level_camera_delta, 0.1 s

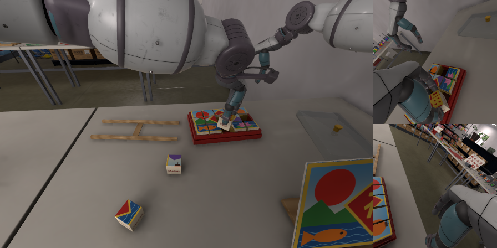R 285 276 674, 0 100 0, -74 0 67, 53, tips 22 22 153, 30 95 155, 6 94 155. L 146 317 435, -10 99 -6, -48 -11 -87, 39, tips 22 -28 153, 30 -88 155, 5 -88 155. Base. Camera 431, 0 63 77, 100 0 0

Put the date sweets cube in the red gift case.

R500500500500500500501t500499500i500501500 L504501536501465503486t501489498i500507499m500504499 B500500500
